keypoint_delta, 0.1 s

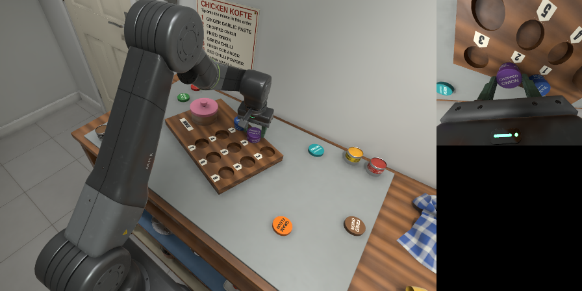R 134 623 684, 10 98 20, -90 0 44, 54. Base. Camera 701, 0 71 70, 100 0 0

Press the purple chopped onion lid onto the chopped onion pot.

R500496501490500504511501494 B500500500
